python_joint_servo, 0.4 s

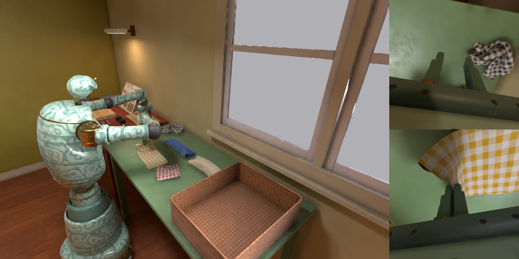R joints 96 26 -96 108 -120 88 56, 440 -38 81, 0 18 -98, 1 -98 -18, 3. L joints 88 34 -65 84 113 -123 -8, 602 218 161, 17 1 -99, 98 -8 17, 37. Torso joints 280. Base. Camera -78 -1315 819, 55 72 -43, 79 -61 0
right.servo_j([1.683, 0.462, -1.671, 1.892, -2.088, 1.537, 0.976])
right.gripper.move(0.003)
left.servo_j([1.529, 0.596, -1.143, 1.458, 1.974, -2.155, -0.135])
left.gripper.move(0.037)
torso.move(0.280)
base.move(0.000, 0.000, 0.000)

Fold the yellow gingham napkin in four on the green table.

right.servo_j([1.680, 0.589, -1.619, 1.959, -2.031, 1.507, 0.921])
right.gripper.move(0.001)
